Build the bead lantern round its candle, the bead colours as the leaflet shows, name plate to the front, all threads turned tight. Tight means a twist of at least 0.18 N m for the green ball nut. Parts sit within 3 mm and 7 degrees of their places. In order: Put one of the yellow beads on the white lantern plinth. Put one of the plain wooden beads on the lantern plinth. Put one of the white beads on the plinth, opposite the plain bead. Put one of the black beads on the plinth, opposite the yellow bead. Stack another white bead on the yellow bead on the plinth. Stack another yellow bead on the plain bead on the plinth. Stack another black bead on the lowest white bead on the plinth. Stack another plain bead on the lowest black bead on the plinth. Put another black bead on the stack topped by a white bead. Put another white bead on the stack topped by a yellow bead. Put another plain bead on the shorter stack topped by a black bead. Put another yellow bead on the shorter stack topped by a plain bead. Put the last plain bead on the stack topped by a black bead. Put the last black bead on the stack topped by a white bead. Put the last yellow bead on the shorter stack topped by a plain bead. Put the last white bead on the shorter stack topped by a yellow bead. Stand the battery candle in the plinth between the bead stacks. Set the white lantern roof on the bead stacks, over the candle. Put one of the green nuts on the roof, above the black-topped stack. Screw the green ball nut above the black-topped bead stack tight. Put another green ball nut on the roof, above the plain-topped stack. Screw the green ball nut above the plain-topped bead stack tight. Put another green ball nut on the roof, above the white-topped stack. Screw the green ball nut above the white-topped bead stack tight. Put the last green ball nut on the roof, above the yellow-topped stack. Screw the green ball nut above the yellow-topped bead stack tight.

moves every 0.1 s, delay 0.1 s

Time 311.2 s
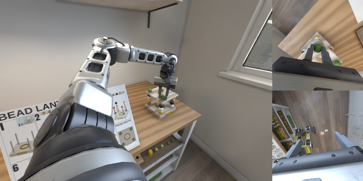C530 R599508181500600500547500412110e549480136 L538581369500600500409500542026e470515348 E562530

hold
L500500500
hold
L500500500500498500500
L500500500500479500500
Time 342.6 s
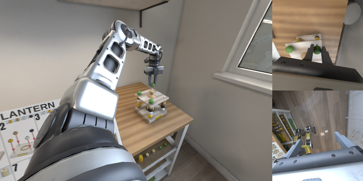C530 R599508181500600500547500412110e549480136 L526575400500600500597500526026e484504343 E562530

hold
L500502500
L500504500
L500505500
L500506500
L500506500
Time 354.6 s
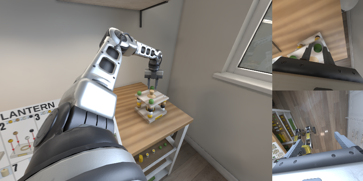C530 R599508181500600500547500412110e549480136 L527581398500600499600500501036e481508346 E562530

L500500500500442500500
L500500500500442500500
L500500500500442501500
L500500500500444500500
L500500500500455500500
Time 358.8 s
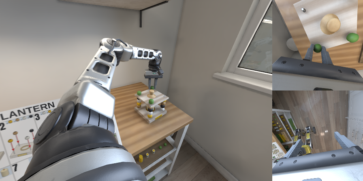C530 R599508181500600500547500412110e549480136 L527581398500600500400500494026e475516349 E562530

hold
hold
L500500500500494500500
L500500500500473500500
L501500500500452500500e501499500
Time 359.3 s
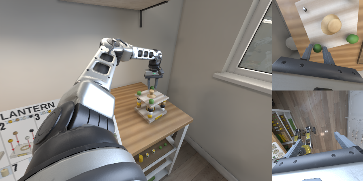C530 R599508181500600500547500412110e549480136 L526581398500600500401500484036e475515349 E562530

L501500500500443500500
L499500500500441500500
L500500500500441500500
L500500500500442500500
L500500500500442500500
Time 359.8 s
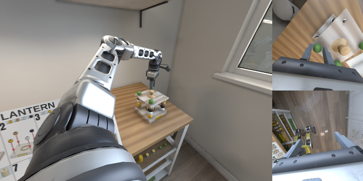C530 R599508181500600500547500412110e549480136 L527581398500600500468500405036e476514348 E562530

L500500500500441500500
L500500500500441500500e502497498
L500499500500442500500
L500500500500442500500
L500500500500441500500
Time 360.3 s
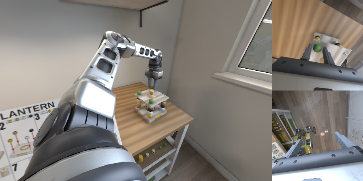C530 R599508181500600500547500412110e549480136 L527581398500600500579500438036e479510347 E562530

L500500500500441500500
L500500500500442501500
L500500500500442501500
L500500500500441500500
L500500500500441500500e504495497
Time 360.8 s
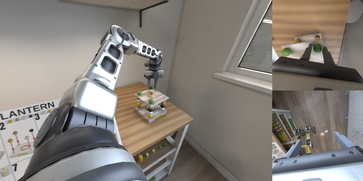C530 R599508181500600500547500412110e549480136 L527581398500600500594500534036e482507345 E562530

L500500500500442500500
L500500500500442500500
L500499500500444500500
L501499500500455500500
L500500500500469500500
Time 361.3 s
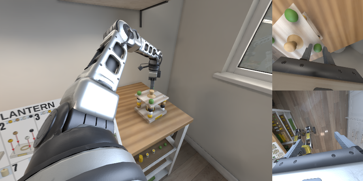C530 R599508181500600500547500412110e549480136 L527581398500600500515500599036e485503343 E562530

L500501500500484500500
L500500500500495500476
hold
hold
hold
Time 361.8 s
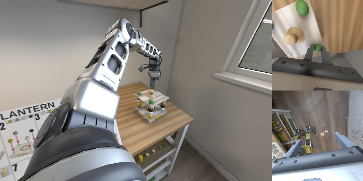C530 R599508181500600500547500412110e549480136 L527581398500600500493500600026e487503342 E562530

L500500500500506500500
L500500500500528500500
L500500500500549500500
L500500500500557500500
L500500500500558500500
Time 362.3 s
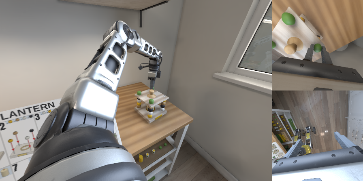C530 R599508181500600500547500412110e549480136 L527581398500600500553500585026e484504344 E562530

L500500500500559500500
L500500500500559500500
L500500500500558500500
L500500500500558500500
L500500500500559500500
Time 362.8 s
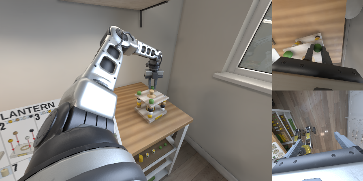C530 R599508181500600500547500412110e549480136 L527581398500600500599500490026e480508346 E562530

L500500500500559500500
L501500500500559500500
L501500500500558500500
L501500500500558500500e494508503
L501500500500559500500
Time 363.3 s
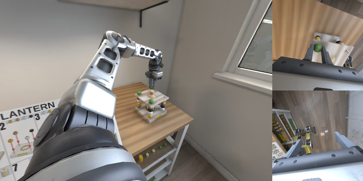C530 R599508181500600500547500412110e549480136 L527581398500600500544500410026e478510347 E562530

L500500500500559500500
L500500500499558500500
L500500500499558500500
L500500499500559500500
L500500499500559500500
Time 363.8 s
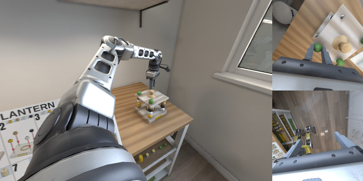C530 R599508181500600500547500412110e549480136 L527581398500600500430500429026e476514348 E562530

L500500499499556500500
L500500499499545500500
L500500499500531500500
L499500499500516500500e498504502
hold
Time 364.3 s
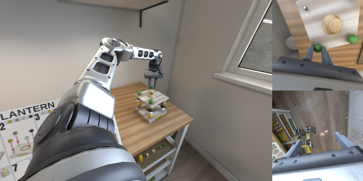C530 R599508181500600500547500412110e549480136 L527581398500600500400500493026e475516349 E562530

hold
L500500499500500500510
hold
hold
L500500501499484500500
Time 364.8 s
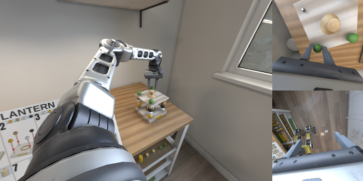C530 R599508181500600500547500412110e549480136 L527581398500600500400500494036e475516349 E562530

L500500501499460500500
L500500500500446500500
L500500500501442500500
L500500499500441500500
L500500500500441500500e502497499
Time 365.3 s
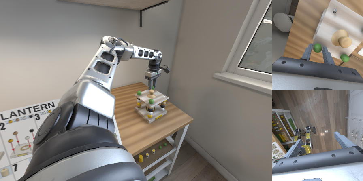C530 R599508181500600500547500412110e549480136 L527581398500600500438500421036e476514348 E562530

L500500500500441500500
L500500500500442500500
L500500500500442500500
L500500500500441500500
L500500500500441500500e503496499
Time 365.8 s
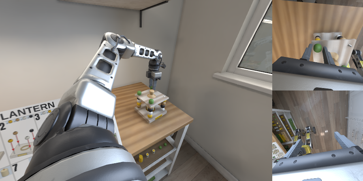C530 R599508181500600500547500412110e549480136 L527581398500600500544500410036e478511347 E562530

L500500500500442500500
L500500500500442500500
L500499500500441500500
L500499500500441500500
L500500500500442500500
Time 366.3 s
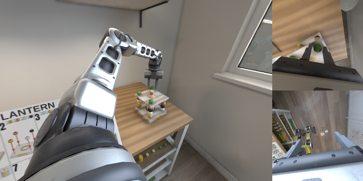C530 R599508181500600500547500412110e549480136 L527581398500600500599500512036e481508346 E562530

L500501500500442500500
L500500500500442500500
L500500500500441500500
L500500500500441500500e507496497
L500500500500449500500
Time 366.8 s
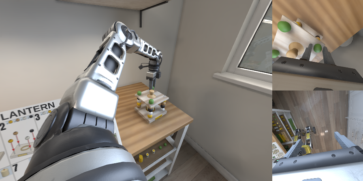C530 R599508181500600500547500412110e549480136 L527581398500600500542500591036e484504344 E562530

L499500500500462500500
L500499500500477500500
L500499500499491500476
hold
L500501500500500500500
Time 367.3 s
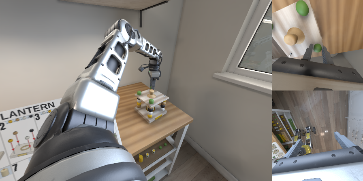C530 R599508181500600500547500412110e549480136 L527581398500600500494500600026e487503343 E562530

hold
hold
L500501500500516500500
L500501500500540500500
L500501500500554500500
L500501500500558500500
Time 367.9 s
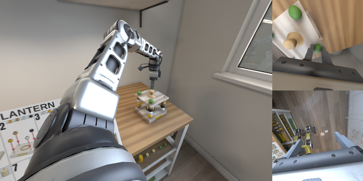C530 R599508181500600500547500412110e549480136 L527581398500600500532500595026e484504344 E562530

L500501500500559500500
L500501499500559500500
L500501499500559500500
L500501499500559500500
L500501499500558500500
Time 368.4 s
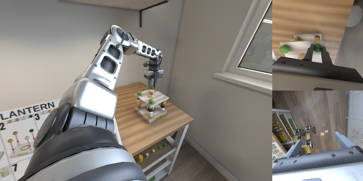C530 R599508181500600500547500412110e549480136 L527581398500600500599500511026e480508346 E562530

L500501499500558500500
L500501499499559500500
L499501499499559500500
L499501499500559500500
L499501499500559500500
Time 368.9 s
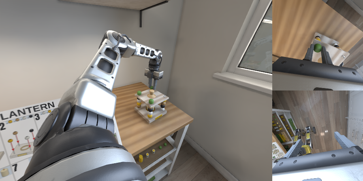C530 R599508181500600500547500412110e549480136 L527581398500600500554500416026e478511347 E562530

L499501499500558500500e494509504
L499501500500558501500
L499501500500559501500
L499501500500559500500
L499501500500558500500
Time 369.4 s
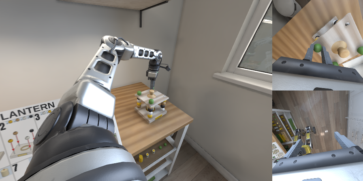C530 R599508181500600500547500412110e549480136 L527581398500600500457500410026e476514348 E562530

L499501500500558500500
L499501500500551500500
L499501500500539500500
L500501500500524500500
hold
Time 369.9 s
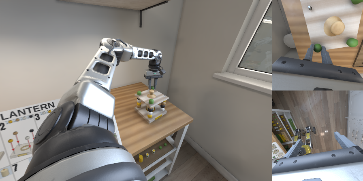C530 R599508181500600500547500412110e549480136 L527581398500600500401500485026e475516349 E562530

L500501500500502500500
hold
hold
L500501500500500500510
hold
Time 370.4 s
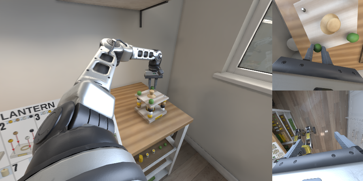C530 R599508181500600500547500412110e549480136 L527581398500600500400500494030e475516349 E562530

hold
L500500500
L500500500500494500500
L500499500500472500500e500500500
L500499500500451500500
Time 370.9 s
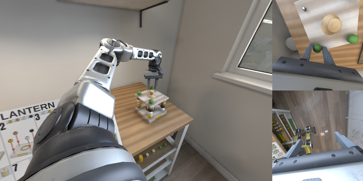C530 R599508181500600500547500412110e549480136 L527581398500600500403500476036e475516349 E562530

L500500500500443500500
L501500500500442500500
L501500500500441500500
L500500500500441500500e502497499
L500500500500442500500
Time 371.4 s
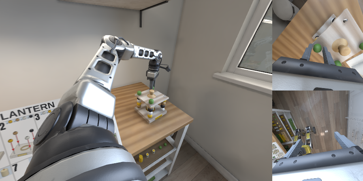C530 R599508181500600500547500412110e549480136 L527581398500600500468500405036e476513348 E562530

L500500500500442500500
L500499500500441500500
L500500500500441500500
L500500500500442500500
L500500500500442500500e502496499
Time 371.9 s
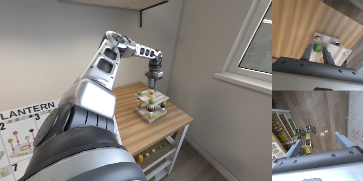C530 R599508181500600500547500412110e549480136 L527581398500600500579500438036e479510347 E562530

L500500500500441500500
L499501500500441500500
L500500500500442500500
L501499500500442501500
L500499500500441501500
